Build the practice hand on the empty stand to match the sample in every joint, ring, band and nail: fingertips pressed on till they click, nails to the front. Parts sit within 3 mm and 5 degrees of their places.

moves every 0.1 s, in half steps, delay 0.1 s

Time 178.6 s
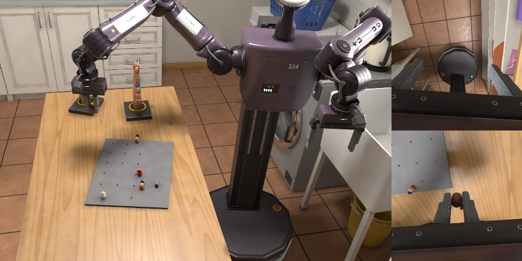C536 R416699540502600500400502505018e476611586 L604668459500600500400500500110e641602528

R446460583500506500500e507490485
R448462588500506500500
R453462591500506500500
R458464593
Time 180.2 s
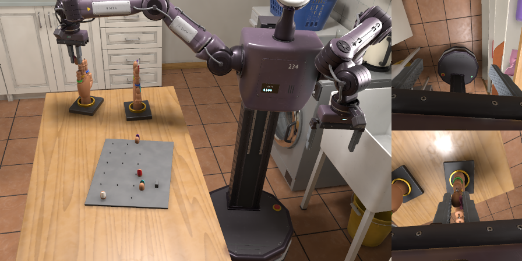C536 R391682597503600500401503515018e472615584 L604669459500600500400500500110e640603528

R503524503
R503526503
R503518503
R503512501
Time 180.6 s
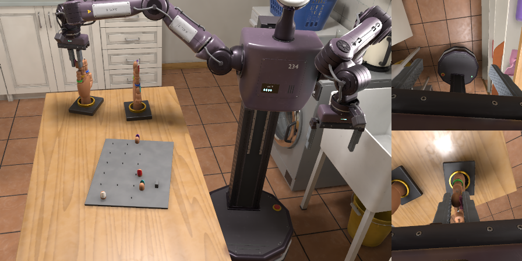C536 R391687597503600500401503515018e472616586 L604668459500600500400500500110e640602528

R503508501
R503508503
R503508503
R503506503
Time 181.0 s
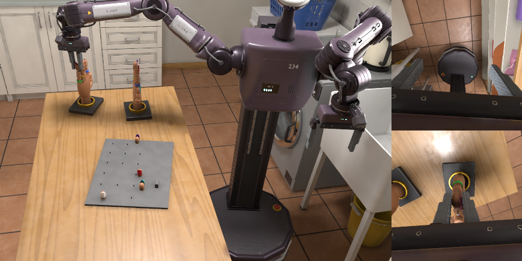C536 R391689597503600500401503515018e472617587 L604668459500600500400500500110e640602528

hold
hold
R503512503
R503518503
R503522503
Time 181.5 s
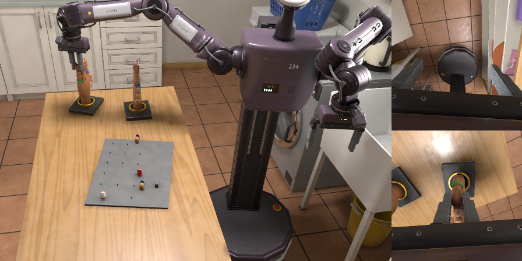C536 R391690597502600499401502515018e471617588 L604668459500600500400500500110e640602528

R503524503
hold
R503516503
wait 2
R503508503
R503500503
